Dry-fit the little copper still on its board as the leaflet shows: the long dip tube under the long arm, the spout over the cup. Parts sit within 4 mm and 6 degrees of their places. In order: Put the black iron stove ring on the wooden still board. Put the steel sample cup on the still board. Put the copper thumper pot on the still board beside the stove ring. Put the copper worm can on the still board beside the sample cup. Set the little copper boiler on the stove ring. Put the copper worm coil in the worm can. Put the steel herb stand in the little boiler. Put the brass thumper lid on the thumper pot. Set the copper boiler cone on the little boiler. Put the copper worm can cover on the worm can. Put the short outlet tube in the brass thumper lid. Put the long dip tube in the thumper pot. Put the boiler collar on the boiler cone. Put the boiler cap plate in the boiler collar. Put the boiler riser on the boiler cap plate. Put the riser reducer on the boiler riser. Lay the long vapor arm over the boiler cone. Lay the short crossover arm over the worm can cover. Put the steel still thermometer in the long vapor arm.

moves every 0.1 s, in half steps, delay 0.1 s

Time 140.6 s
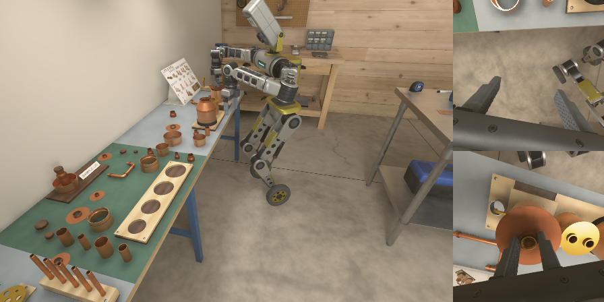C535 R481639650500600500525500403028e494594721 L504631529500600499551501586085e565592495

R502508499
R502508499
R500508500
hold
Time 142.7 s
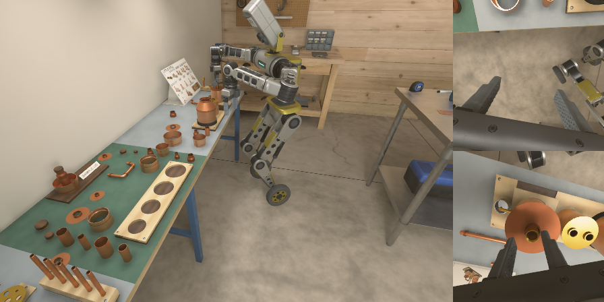C535 R480632654500600500521500402039e497592724 L504631529500600499551500586085e565592495

R482490571500518500500
R480500587500524500500
R478508597500526500500
R476514601500530500500
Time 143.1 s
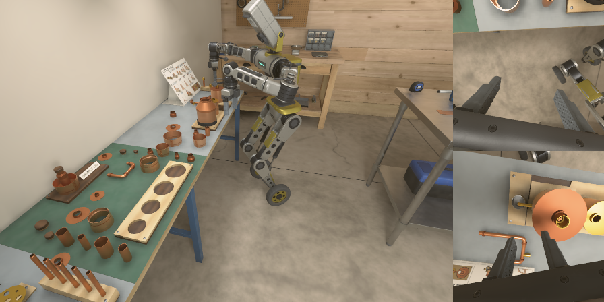C535 R477631668500600500508500400039e506592732 L504631529500600500551500586085e565592495

R476518601502534499500
R477522600502534499500
R479524599501534502500
R482528596501536502500
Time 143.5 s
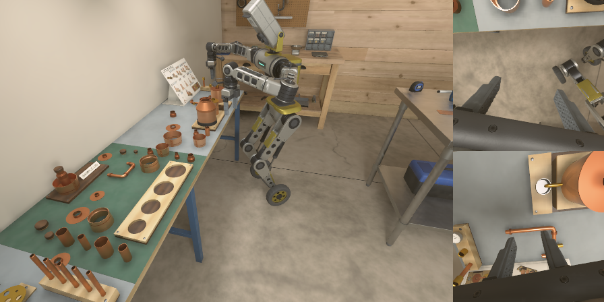C535 R471635690501600500484500401039e521592741 L504631529500600500551500586085e565592495

R482532596500536500500
R482536596500536500500
R485538597501536502500
R485540594501534502500
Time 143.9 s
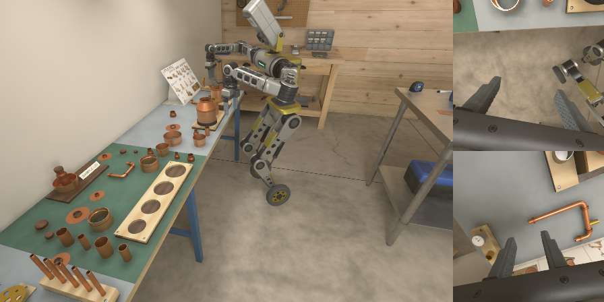C535 R467643714500600499454500411039e533591746 L504631529500600499551500586085e565592495

R487544592501532502500
R486546591502530499500
R487548590502528499500
R486550585501524502500
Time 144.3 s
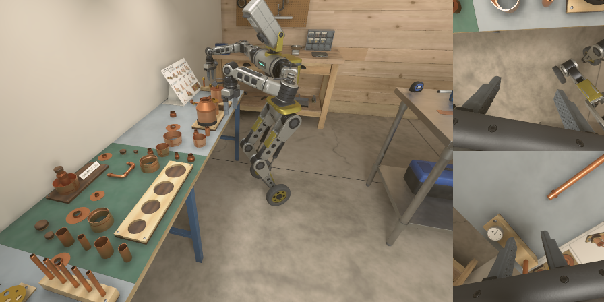C535 R464653735501600500434500425039e534591746 L504631529500600499551501586085e565592495

R488550578501522502500
R492544560501514502500
R494534538500508500500
R498516517
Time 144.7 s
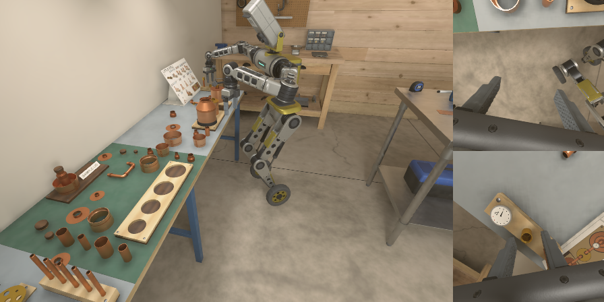C535 R461663750500600500425500434039e531592745 L504631529500600499551501586085e565592495

hold
R500500500501500502500
hold
hold
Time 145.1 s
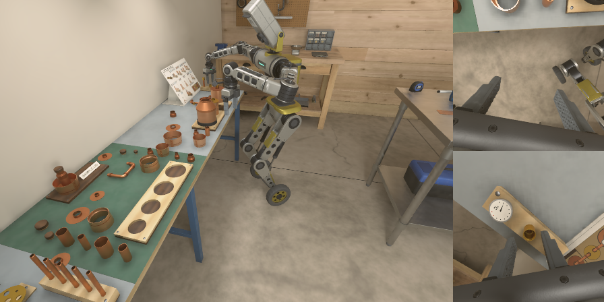C535 R461664751500600500424500435039e531592745 L504631529500600499551501586085e565592495

R499520498
R499540498
R499542498
R499532498
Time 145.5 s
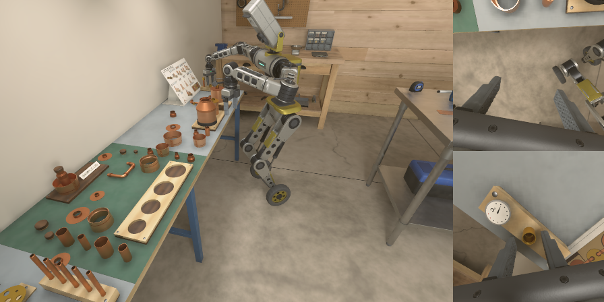C535 R461670751500600500424500435039e529593745 L504631529500600499551501586085e565592495

R499516498
hold
hold
R502500499500500500469
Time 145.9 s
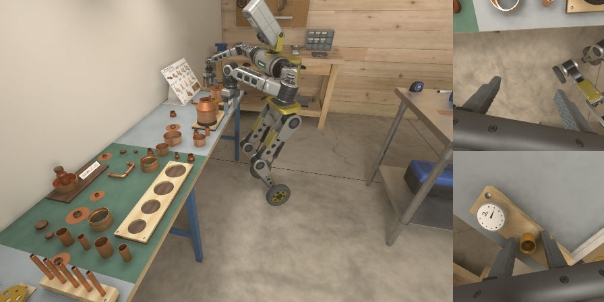C535 R461673751500600500424500435039e529594744 L504631529500600499551501586085e565592495

hold
R501500502
hold
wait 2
R500484500
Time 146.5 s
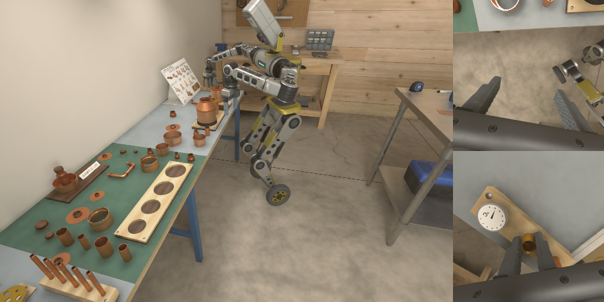C535 R461673751500600500424500435021e529593745 L504631529500600499551501586085e565592495

R500468500
R499460498
R499462496
R499468486
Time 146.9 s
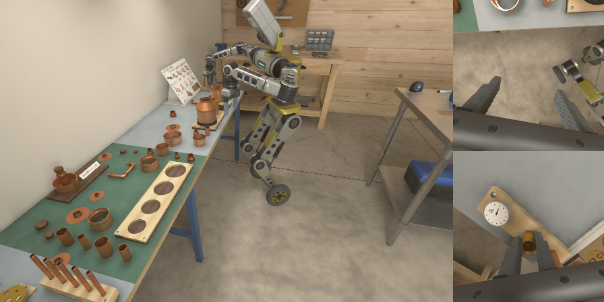C535 R461667751500600500424500435021e530592745 L504631529500600499551501586085e565592495

R499474470
R497474448
R496470431
R497466416
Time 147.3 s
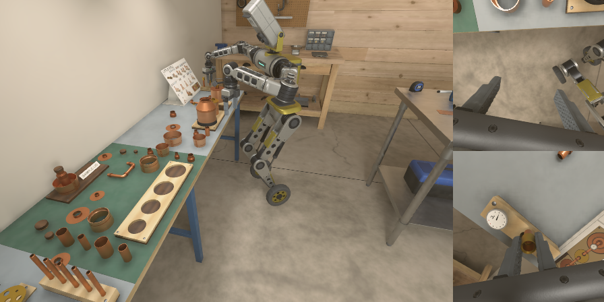C535 R461660742500600500424500435021e532591745 L504631529500600499551501586085e565592495

R497466403
R496466398499500498500
R494468397
R493468398
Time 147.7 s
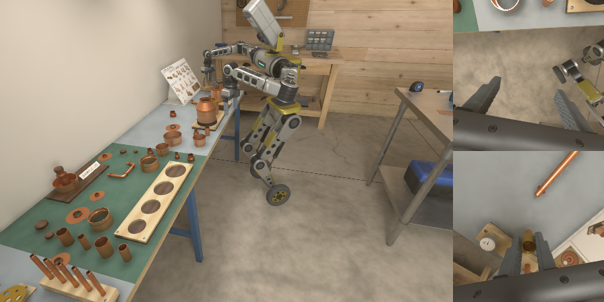C535 R460652721500600500424500435021e527593744 L504631529500600499551501586085e565592495

R493470398
R494470397
R494470397
R496472398e441504468
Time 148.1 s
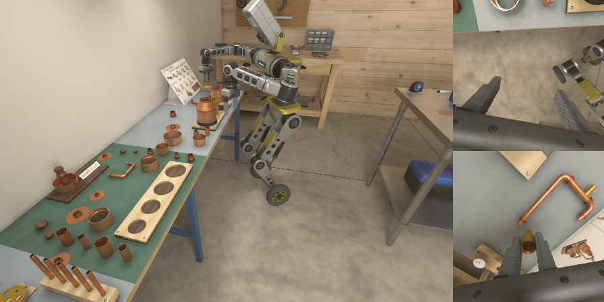C535 R459646699500600500424500435021e516596739 L504631529500600499551501586085e565592495

R496472398e439500462
R496472396
R499476396
R502478396
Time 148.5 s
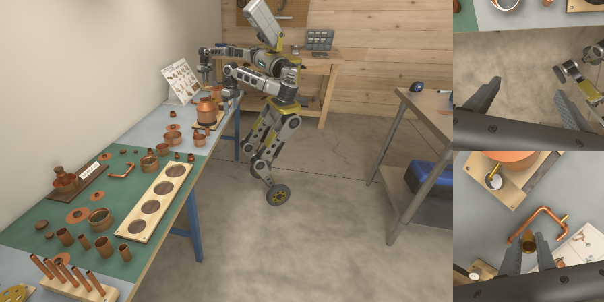C535 R458640676500600500424501435021e502596729 L504631529500600499551501586085e565592495

R503480395
R509484396
R514490396
R526498398498498501500e456494432
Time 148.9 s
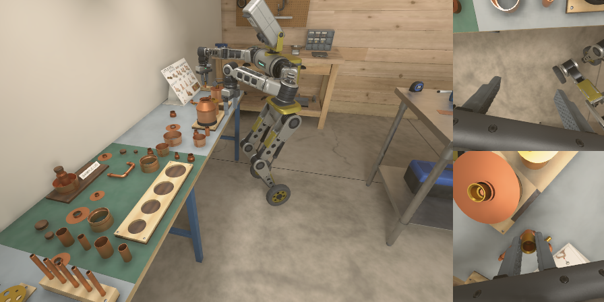C535 R459636656501600500424501435021e492597718 L504631529500600499551501586085e565592495

R537508402e463496435
R544518411e470508437
R550528424
R543530448
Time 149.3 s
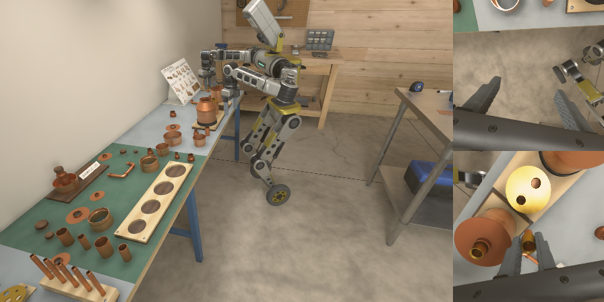C535 R468638632500600500424500435021e483598700 L504631529500600499551501586085e565592495

R532528469
R517516486
R505504496
hold
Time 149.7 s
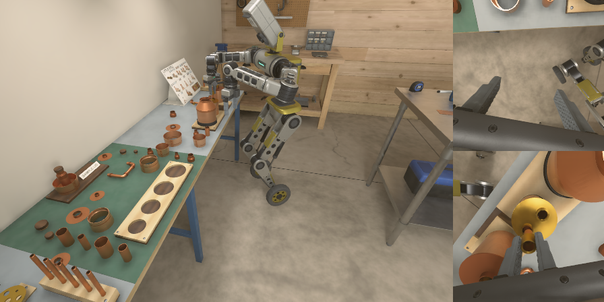C535 R474643626500600500424500435021e482600697 L504631529500600499551501586085e565592495

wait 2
R500500500
R502502499
R503504500
R503508500
R501510502
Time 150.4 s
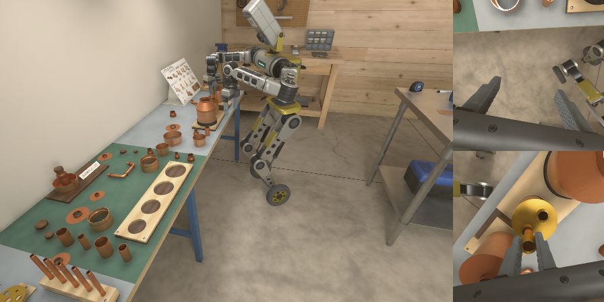C535 R475644626500600500424500435021e482601697 L504631529500600499551501586085e565592495

R500510500
R500510500
R500510500
R500512500
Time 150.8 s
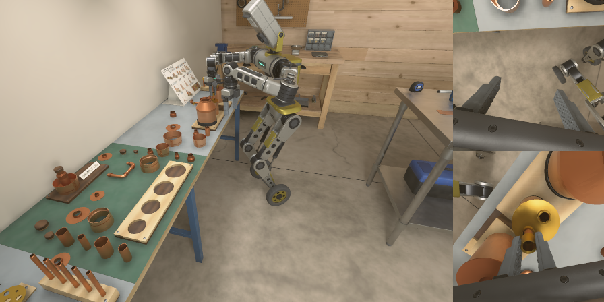C535 R475646626500600500424500435021e482601697 L504631529500600499551501586085e565592495

R500510500
R500510500
R500510500
R500510500
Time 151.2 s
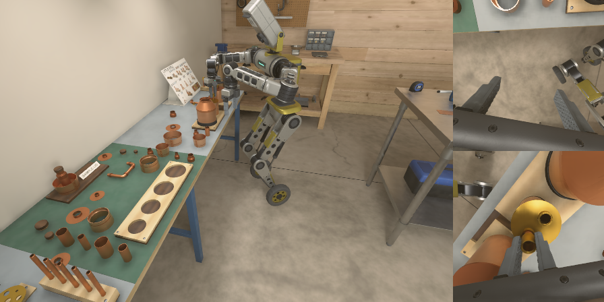C535 R475648626500600500424500435021e483603698 L504631529500600499551501586085e565592495

R500510500
R500510500
hold
hold
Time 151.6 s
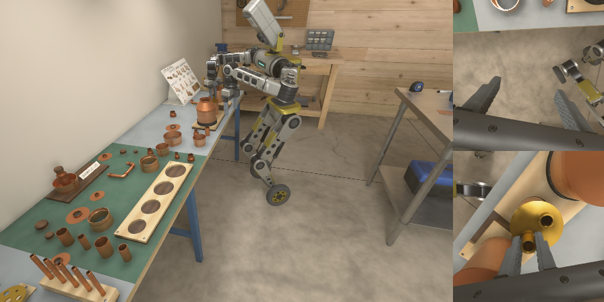C535 R475650626500600500424500435021e483604698 L504631529500600499551501586085e565592495

R500500500500500500511
hold
hold
hold
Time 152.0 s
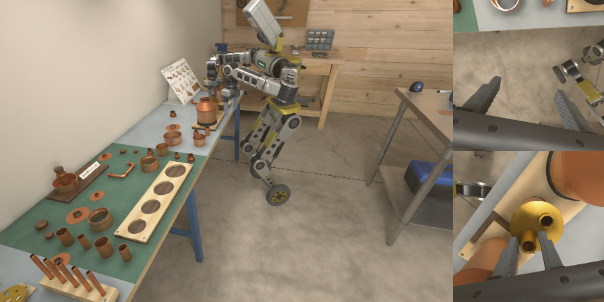C535 R475650626500600500424500435032e483604698 L504631529500600499551501586085e565592495

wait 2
R500476500
R500454503
R492448516
R486454537
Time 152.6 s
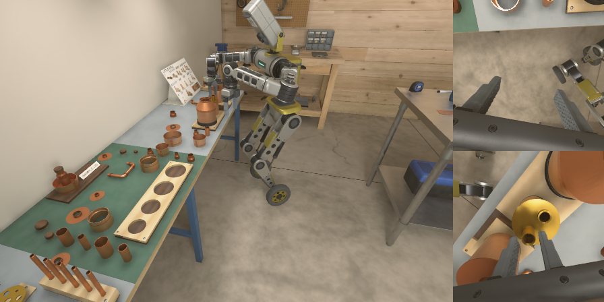C535 R474643628500600500424500435032e483600699 L504631529500600499551500586085e565592495

R476460563500504500500
R469468583500506500500
R467476593500510500500
R468484597500512500500
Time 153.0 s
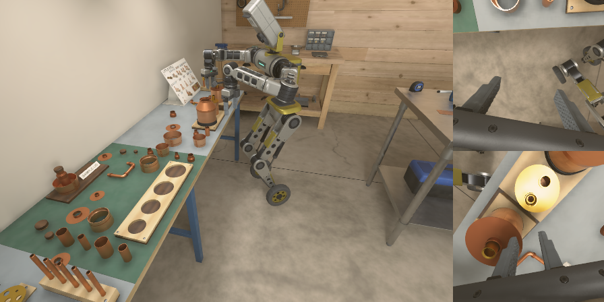C535 R468635644500600499421499438032e489597712 L504631529500600499551500586085e565592495

R467488600500514500500
R470492601502516499503
R475496600502518499500
R476502601500520500500
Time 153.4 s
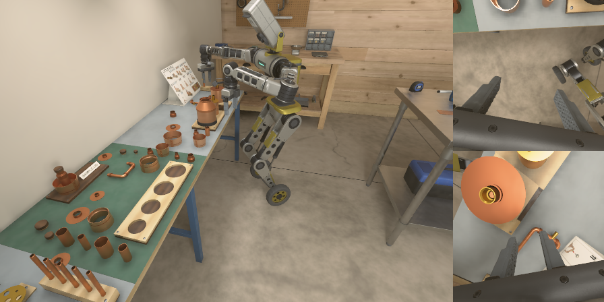C535 R462633664500600499415500447035e496596723 L504631529500600500551500586085e565592495

R479504601501520502500
R479504601501520502500
R481508602500522500500
R484510602502522499504
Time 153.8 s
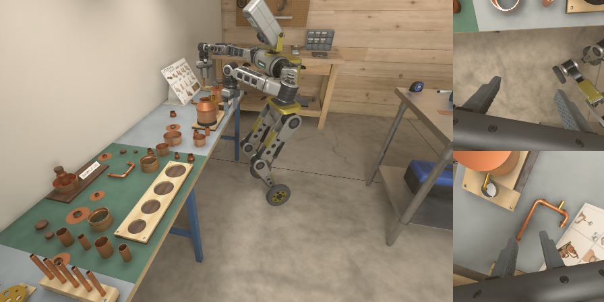C535 R457634686500600499408499460035e508595733 L504631529500600500551500586085e565592495

R484512602502522499500
R486514601500522500500
R487516602501520502500
R487516602501520502500
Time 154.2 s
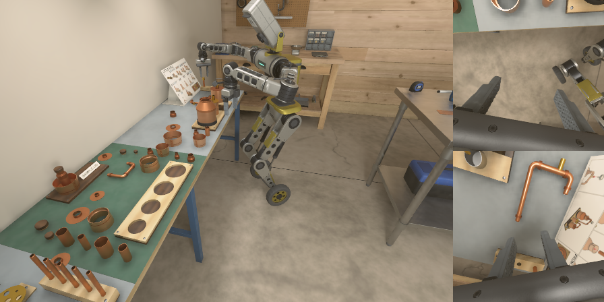C535 R453638712500600499402500478039e519594740 L504631529500600499551500586085e565592495

R486518601500520500500
R486520601500518500500
R485522599503516500500
R485524599503516500500
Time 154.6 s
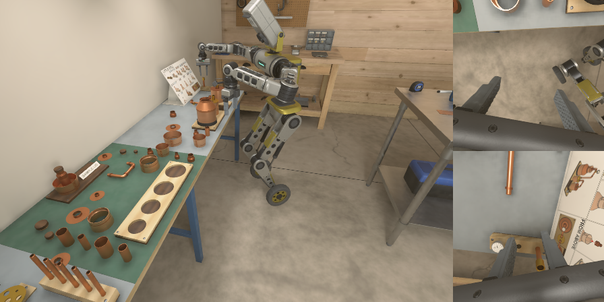C535 R450642734500600500400500492039e521594742 L504631529500600499551501586085e565592495

R484526595500514500500
R486528588500512500500
R488528566501508502500
R494524541501504502500
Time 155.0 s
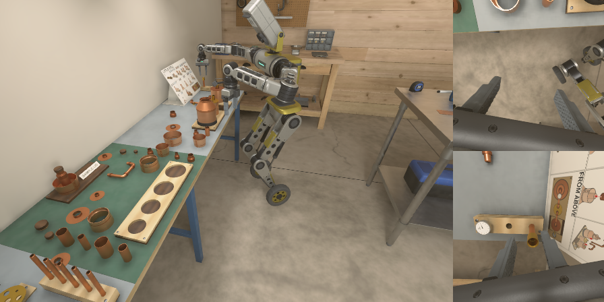C535 R447648753500600499400500501039e518595740 L504631529500600499551501586085e565592495

R497514518
hold
hold
hold
